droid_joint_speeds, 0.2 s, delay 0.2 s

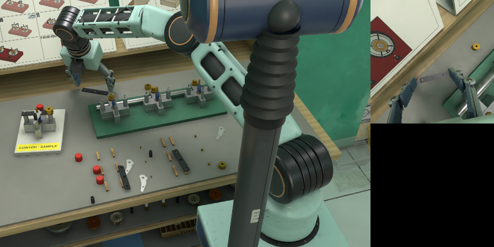R joints -16 68 43 51 -64 69 85, 683 321 44, 33 -17 -93, -45 -89 0, 92. Torso joints 300. Camera -565 379 979, 72 -20 -66, -24 -97 2

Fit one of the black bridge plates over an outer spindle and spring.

[0.01, 0.02, -0.02, 0.04, -0.01, -0.06, -0.01, 0.45, 0.000]
